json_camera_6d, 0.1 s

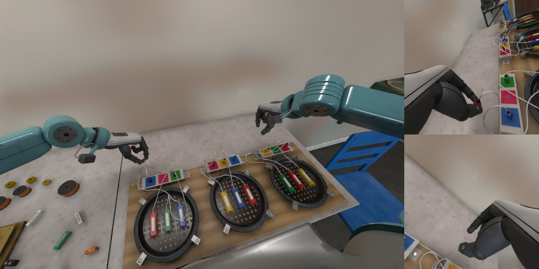R 219 -25 503, -1 67 74, -20 -73 66, 13, tips 15 27 125, 15 66 125, 6 43 74. L -215 87 486, 20 78 60, -64 57 -52, 1, tips 15 -35 125, 16 -58 126, 6 -45 65. Base. Head -16 48. Camera 524, 0 -67 -74
{"right": {"position": [0.219, -0.025, 0.503], "rotation": [-0.980, 0.144, -0.137, -0.199, -0.728, 0.656], "gripper": 0.013, "thumb": [0.015, 0.027, 0.125], "index": [0.015, 0.066, 0.125], "middle": [0.006, 0.043, 0.074]}, "left": {"position": [-0.215, 0.087, 0.486], "rotation": [0.746, 0.280, -0.604, -0.637, 0.566, -0.524], "gripper": 0.001, "thumb": [0.015, -0.035, 0.125], "index": [0.016, -0.058, 0.126], "middle": [0.006, -0.045, 0.065]}, "base": [0.000, 0.000, 0.000], "head": [-0.277, 0.836]}

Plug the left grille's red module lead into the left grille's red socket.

{"right": {"position": [0.219, -0.025, 0.503], "rotation": [-0.980, 0.144, -0.138, -0.199, -0.728, 0.656], "gripper": 0.013, "thumb": [0.015, 0.027, 0.125], "index": [0.015, 0.066, 0.125], "middle": [0.006, 0.043, 0.074]}, "left": {"position": [-0.198, 0.087, 0.487], "rotation": [0.648, 0.231, -0.725, -0.715, 0.513, -0.476], "gripper": 0.001, "thumb": [0.016, -0.043, 0.122], "index": [0.017, -0.050, 0.124], "middle": [0.006, -0.045, 0.065]}, "base": [0.000, 0.000, 0.000], "head": [-0.274, 0.836]}
